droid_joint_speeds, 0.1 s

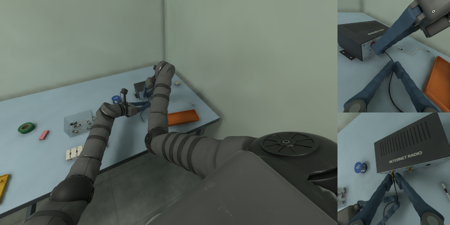R joints 49 -16 42 84 130 116 -59, 710 -292 48, 53 24 -81, -12 -93 -35, 7. L joints 47 -16 -31 45 -127 59 -72, 649 -268 27, 21 -89 -40, -95 -29 14, 0. Camera 87 -44 577, 57 -38 -73, -56 -83 0

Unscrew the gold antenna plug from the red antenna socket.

[-0.25, 0.17, -0.70, 0.03, -0.08, -0.09, 0.33, 0.95, 0.00, 0.00, 0.00, 0.01, 0.00, 0.00, 0.00, 1.00]
